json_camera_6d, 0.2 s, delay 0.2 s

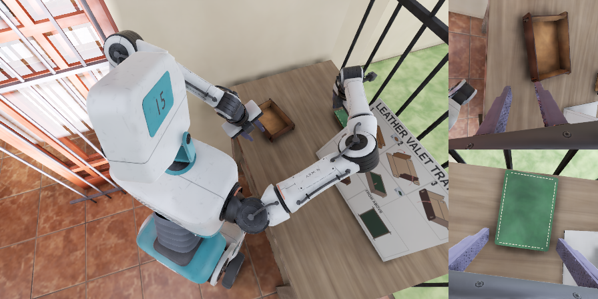R 490 -129 1015, 32 41 85, 24 84 -49, 127. L 117 -61 924, 41 24 88, 75 -64 -18, 44. Base. Camera 896, -7 -48 -87
{"right": {"position": [0.490, -0.129, 1.015], "rotation": [0.916, -0.364, -0.169, 0.242, 0.837, -0.491], "gripper": 0.127}, "left": {"position": [0.117, -0.061, 0.924], "rotation": [-0.516, -0.732, 0.446, 0.750, -0.637, -0.178], "gripper": 0.044}, "base": [0.000, 0.000, 0.000]}

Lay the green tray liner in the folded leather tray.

{"right": {"position": [0.490, -0.124, 1.024], "rotation": [0.916, -0.364, -0.169, 0.242, 0.837, -0.491], "gripper": 0.127}, "left": {"position": [0.117, -0.061, 0.924], "rotation": [-0.516, -0.732, 0.446, 0.750, -0.637, -0.178], "gripper": 0.044}, "base": [0.000, 0.000, 0.000]}
